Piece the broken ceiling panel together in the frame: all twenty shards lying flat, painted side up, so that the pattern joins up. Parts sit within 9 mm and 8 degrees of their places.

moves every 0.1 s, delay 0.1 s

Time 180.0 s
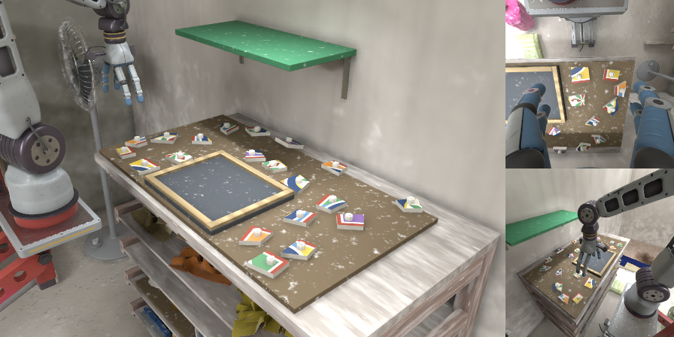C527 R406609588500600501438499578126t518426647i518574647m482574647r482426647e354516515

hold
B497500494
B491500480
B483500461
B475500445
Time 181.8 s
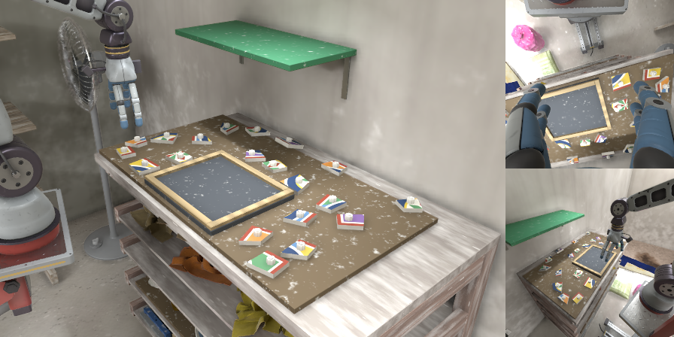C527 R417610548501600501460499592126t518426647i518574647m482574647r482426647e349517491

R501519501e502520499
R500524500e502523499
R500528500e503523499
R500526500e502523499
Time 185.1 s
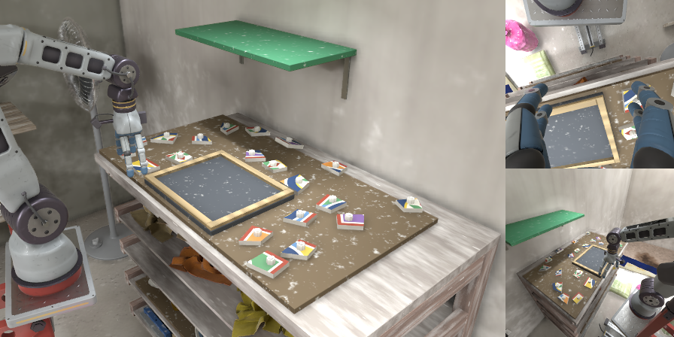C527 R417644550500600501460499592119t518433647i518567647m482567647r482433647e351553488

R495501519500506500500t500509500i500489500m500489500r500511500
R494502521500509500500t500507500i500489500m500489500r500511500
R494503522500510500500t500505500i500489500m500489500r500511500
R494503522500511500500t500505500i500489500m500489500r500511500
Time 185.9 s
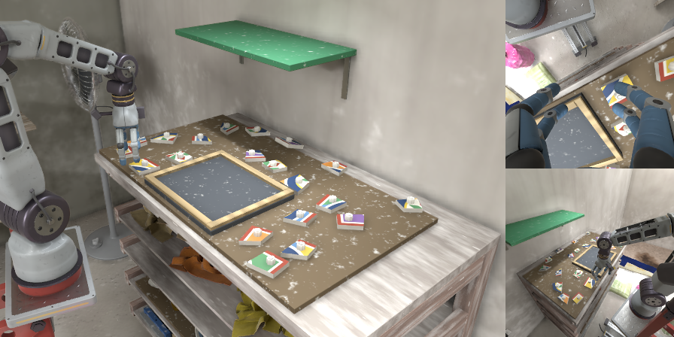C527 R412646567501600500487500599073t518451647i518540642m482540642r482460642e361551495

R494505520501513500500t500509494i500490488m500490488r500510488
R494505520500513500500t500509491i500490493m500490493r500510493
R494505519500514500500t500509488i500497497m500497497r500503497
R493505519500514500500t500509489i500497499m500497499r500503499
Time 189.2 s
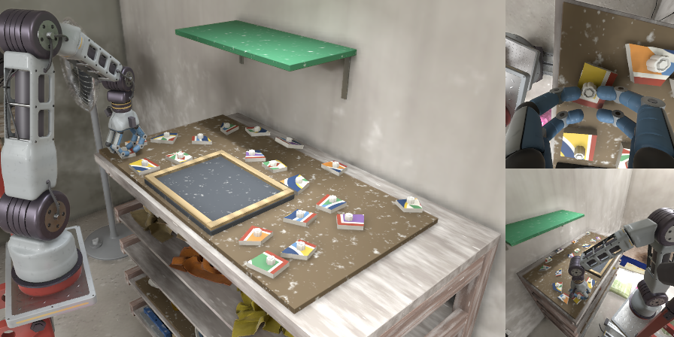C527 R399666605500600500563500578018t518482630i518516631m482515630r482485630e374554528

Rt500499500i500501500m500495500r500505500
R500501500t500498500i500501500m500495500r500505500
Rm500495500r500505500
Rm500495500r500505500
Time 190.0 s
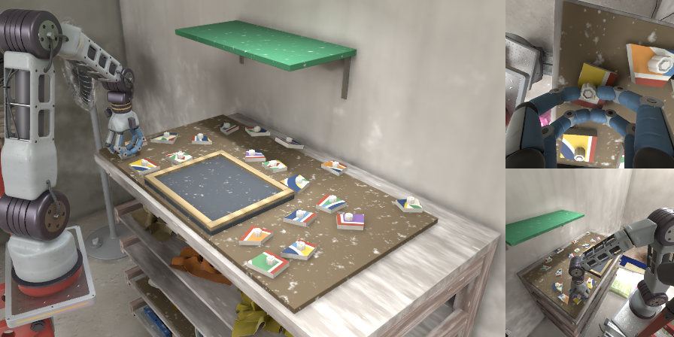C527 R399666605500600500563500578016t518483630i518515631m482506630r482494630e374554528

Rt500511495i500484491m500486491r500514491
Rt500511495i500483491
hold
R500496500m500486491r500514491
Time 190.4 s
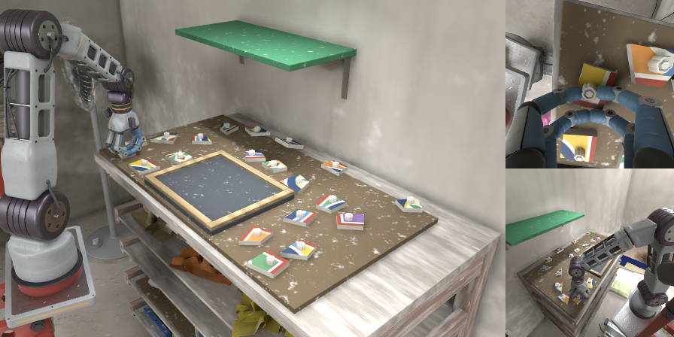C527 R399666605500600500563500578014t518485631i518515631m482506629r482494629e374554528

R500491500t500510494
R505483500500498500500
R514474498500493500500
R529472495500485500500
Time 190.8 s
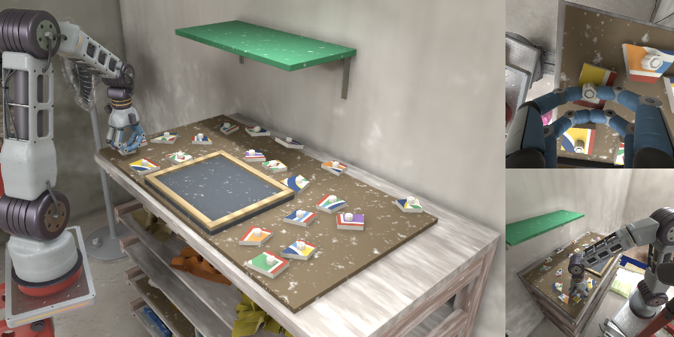C527 R401660605500600500560500580014t518485631i518515631m482506629r482494629e374554526

R544477491500477501500
R554486490499470501500
R557491490499466500500
R556495491500464500500
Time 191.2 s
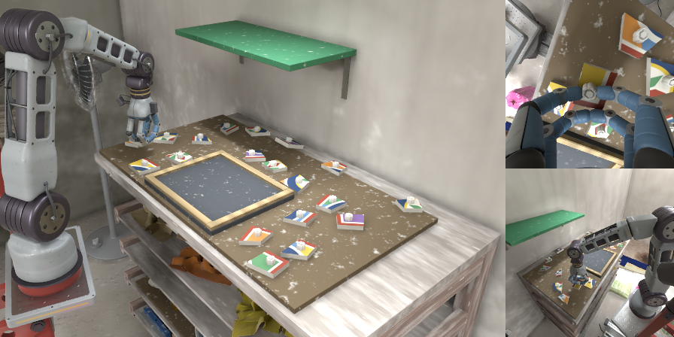C527 R421653601499600500526500597014t518485631i518515631m482506629r482494629e379554525

R554495491500463500500
R552495491500463500500
R551495491500462499500
R551496491500462500500
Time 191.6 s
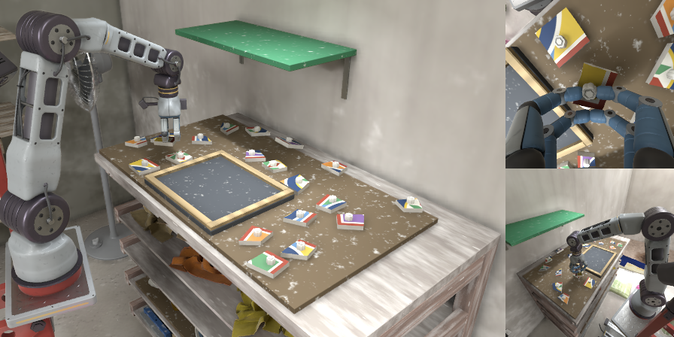C527 R443651597499600500475500597014t518485631i518515631m482506629r482494629e387556528

R550497491500462500500
R551499490500464500500
R552502489500465500500
R549508489500469500500
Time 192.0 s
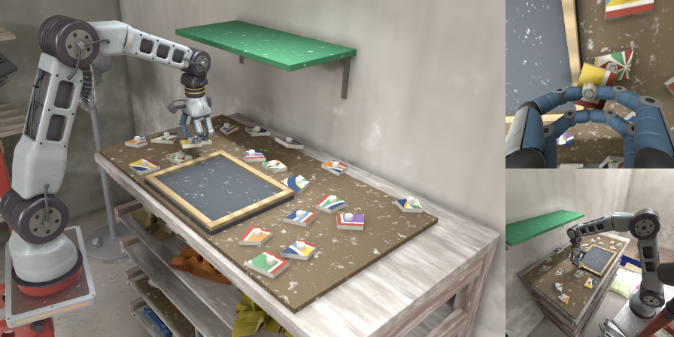C527 R463650593499600500431500572014t518485631i518515631m482506629r482494629e398560532

R542513490500475499500
R530515493500483499500
R517515496500491499500
R506512499
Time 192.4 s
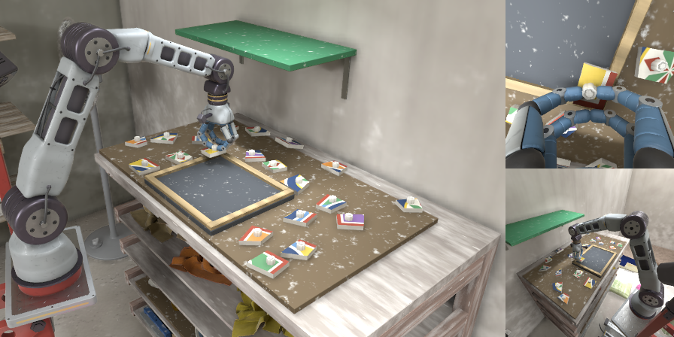C527 R477656590500600500415500552014t518485631i518515631m482506629r482494629e407564534

hold
R500501500500500500500
hold
hold
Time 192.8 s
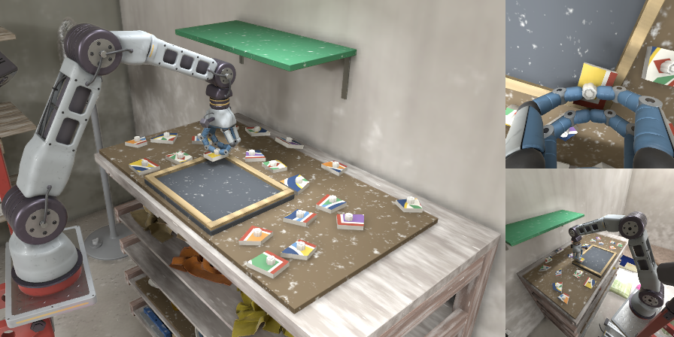C527 R477657589500600500414500552014t518485631i518515631m482506629r482494629e407565534

R501501501501502501500
R502503502502504502500
R502506501502504501500
R501507501
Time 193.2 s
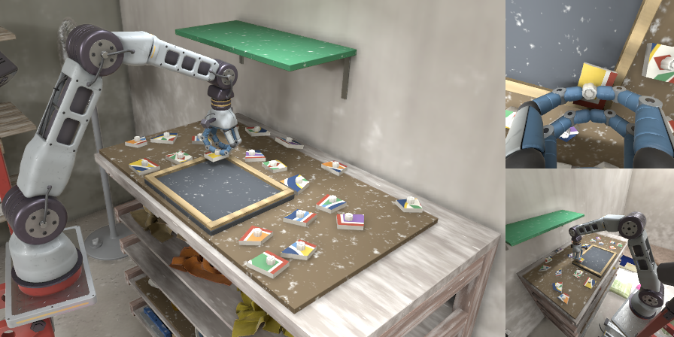C527 R477659590499600502417498555014t518485630i518515631m482506629r482494629e408565534

R500508501
R500509502
R500507502
R500505502
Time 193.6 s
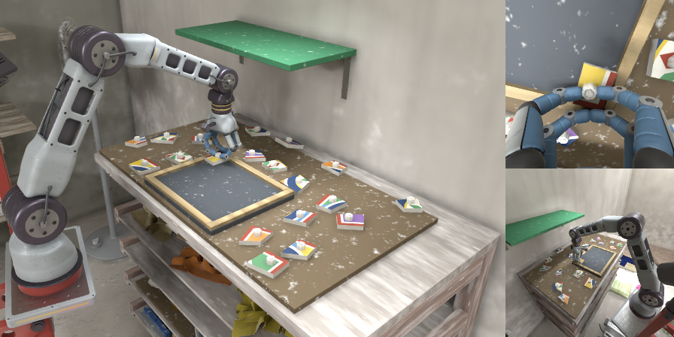C527 R478662591499600502417498555014t518485630i518515631m482506629r482494629e409566535

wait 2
Rt500508496i500486493m500489494r500511494
R500500500t500503499i500495498m500496498r500504498
R500499500t500499500i500500501m500501500r500499500
R500498500i500501500
R500493500t500499500
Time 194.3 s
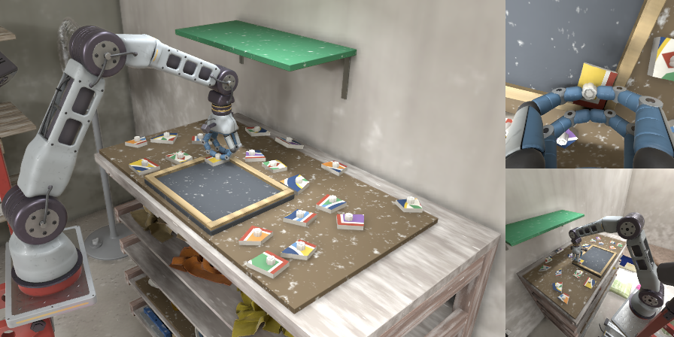C527 R477662591499600502417498555016t518484631i518516632m482507630r482493630e409566535

R498487500t500499499i500501499m500501499r500499499
R488480499500503500500t500497499i500502499m500503500r500497500
R474478497500508500500t500494499i500506499m500509500r500491500
R457485495500515500500t500492501i500509500m500514501r500486501
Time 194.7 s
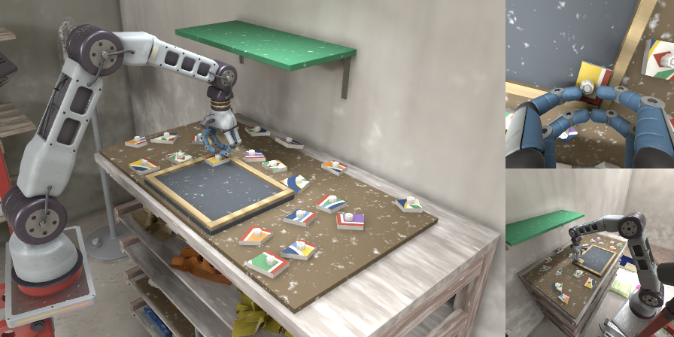C527 R474656591499600502418498557020t518481630i518518631m482509630r482491630e404563533

R445495493499522500500t500492501i500509500m500515501r500485501
R439505492499526500500t500496500i500505500
R439511492499528500500t500499500i500501500
R439514492499528500500t500501500i500499500
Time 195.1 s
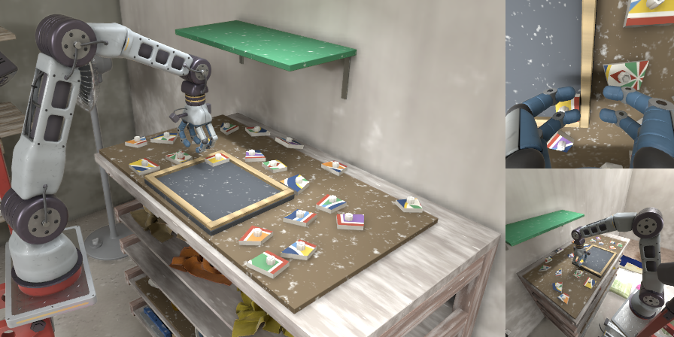C527 R453655588500600502439499580037t518473631i518526631m482524631r482476631e389556525

R439512492499527500500
R445507492499522500500t500501500
R453504494499517501500
R468503496499510501500
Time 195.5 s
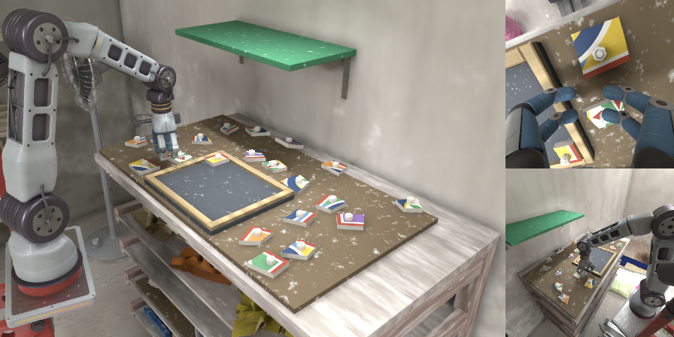C527 R429659585501600500470500595035t518475631i518525631m482525631r482475631e378553518

R480504498
R491503499
hold
hold
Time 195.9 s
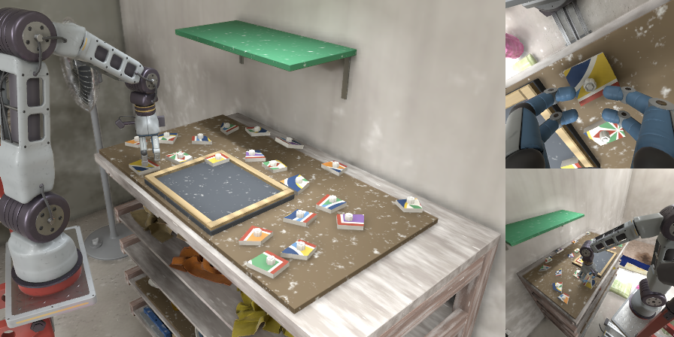C527 R422661584500600500475500597035t518475631i518525631m482525631r482475631e376552516

hold
hold
R501505501t500502500i500498500m500498500r500502500
R501510501t500505500i500495500m500495500r500505500
R500513501i500495500m500495500r500505500
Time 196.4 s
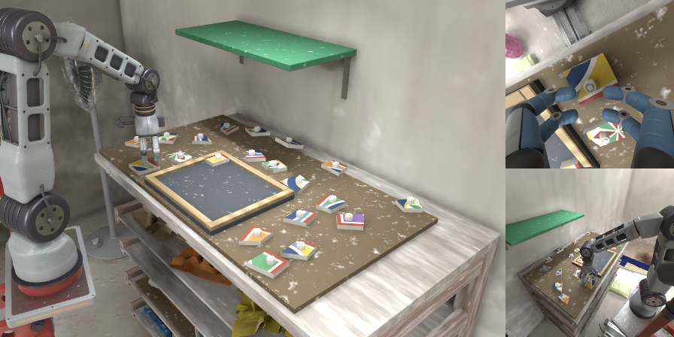C527 R422662584500600500475500597033t518476631i518525631m482524631r482476631e376552518

R500511500i500495500m500495500r500505500
R500508500t500502500i500495500m500495500r500505500
R500505500t500502500i500495500m500495500r500505500
R500502500t500503500i500495500m500495500r500505500
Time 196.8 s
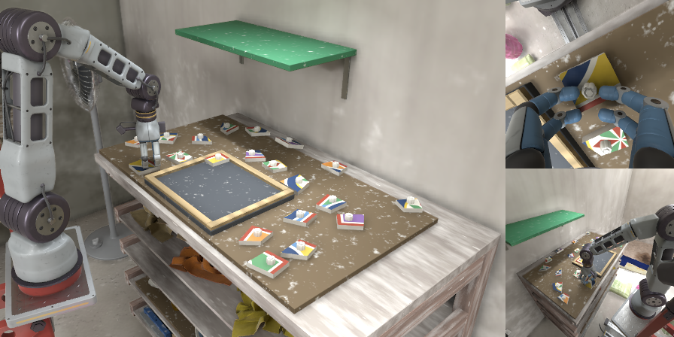C527 R422666585500600500475500597022t518480631i518519631m482518631r482482631e378553519

Rt500504500i500495500m500495500r500505500
Rt500504500i500495500m500495500r500505500
Rt500499500i500500499m500495500r500505500
Rt500498499m500495500r500505500
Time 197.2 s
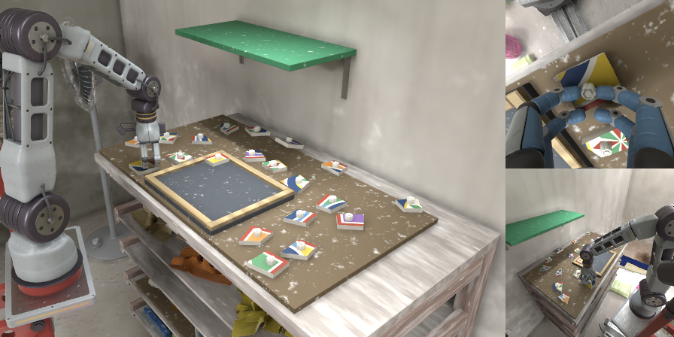C527 R422666585500600500475500597017t518483632i518515632m482512631r482487631e378553519

Rm500495500r500505500
Rm500495500r500505500
Rt500503500m500499500r500501500
Rt500507498i500493497m500494496r500506496
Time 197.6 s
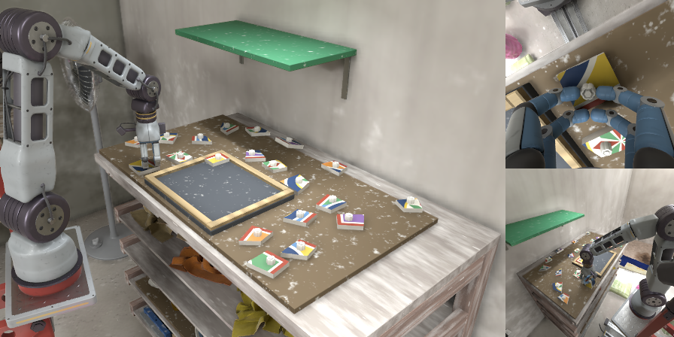C527 R422666585500600500475500597019t518481631i518516630m482507631r482493631e378553519

Rt500511496i500487494m500489492r500511492
Rt500512494i500483491m500486490r500514490
hold
Rt500511494i500483491m500486491r500514491
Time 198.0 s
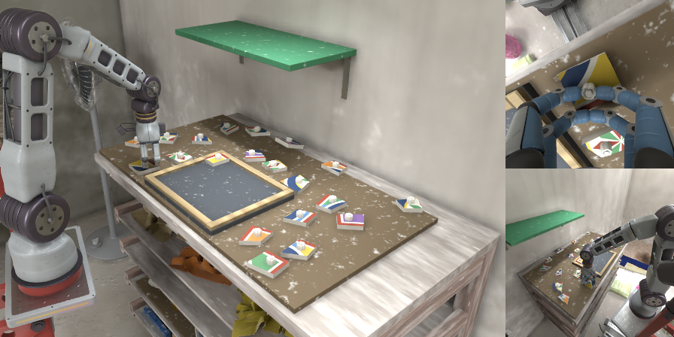C527 R422666585500600500475500597014t518484630i518515630m482506629r482494629e378553519

R500497500
R500491500
R505482499500501500500
R515473498
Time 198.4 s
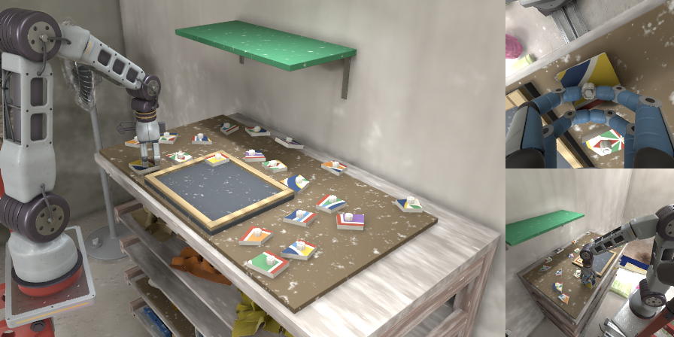C527 R422664584500600499475500597014t518484631i518515630m482506629r482494629e377552518

R531471496500501500500
R548477494500502500500
R560485492500503500500
R565489491500503500500
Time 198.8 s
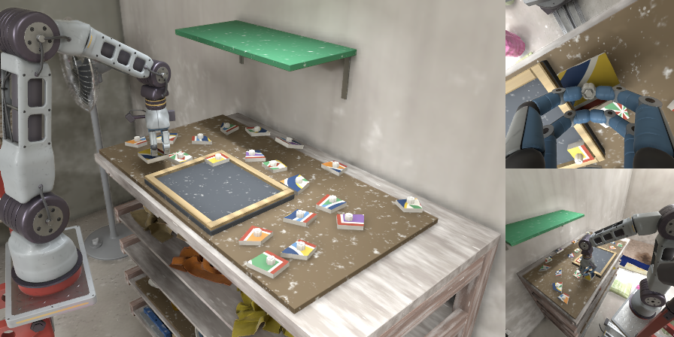C527 R436654582500600500478500597014t518484631i518515630m482506629r482494629e381553519

R565492490500503500500
R566493490500503499500
R566496490500503499500
R565499491
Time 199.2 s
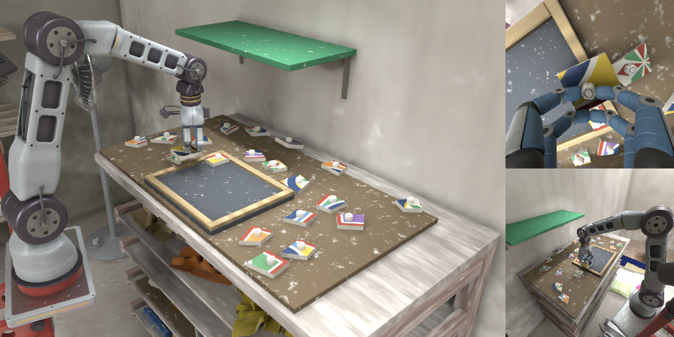C527 R463650578500600500482500598014t518484631i518515630m482506629r482494629e395557524

R560506492499502500500
R550512493499502499500
R535516495500502499500
R519515497
